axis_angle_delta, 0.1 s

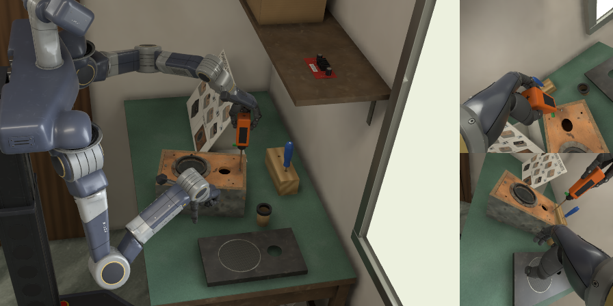R 410 -102 182, 0 0 -100, 51 86 0, 60, tips 15 9 124, 24 84 126, 6 85 126, -10 41 66, -21 40 59. L 592 122 322, 1 -3 -100, -100 1 -1, 34, tips 8 -21 123, 25 -68 125, 7 -72 125, -10 -43 56, -22 -41 51. Base. Camera 156 -1340 1415, 20 76 -62, 97 -22 6

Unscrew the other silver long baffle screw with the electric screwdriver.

right position: 0.0 0.0 0.0; rotation: -0.06 -0.99 0.08 0.1; gripper: 6.1; thumb: 0.0 0.0 0.0; index: 0.0 0.1 0.0; middle: 0.0 0.0 0.0; ring: 0.0 0.0 0.0; little: 0.0 0.0 0.0
left position: 0.0 2.7 2.4; rotation: -0.52 -0.58 0.63 0.8; gripper: 2.0; thumb: 1.2 -4.9 -2.2; index: -0.4 2.3 -0.8; middle: -0.2 2.5 -1.0; ring: 0.0 0.1 0.0; little: 0.0 0.0 0.0
base: 0.0 0.0 0.0
